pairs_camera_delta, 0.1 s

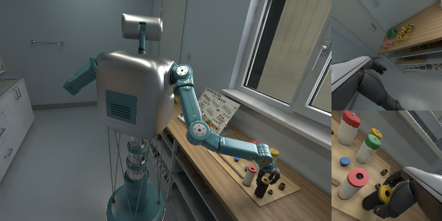R 485 350 841, -8 90 42, 97 -3 25, 53, tips 15 13 124, 24 80 125, 6 81 125. L -486 -229 1451, -8 90 43, -38 37 -85, 96, tips 15 12 123, 21 -106 124, 4 -106 125. Base. Camera 741, 8 -90 -43

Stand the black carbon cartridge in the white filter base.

R: position x=-1 y=+4 z=+2 grip=+1 thumb thumb_x=+0 thumb_y=+0 thumb_z=+0 index index_x=+0 index_y=+0 index_z=+0 middle middle_x=+0 middle_y=+0 middle_z=+0 | L: position x=+0 y=+0 z=+0 | base forward=+0 left=+0 turn_left=+0.0
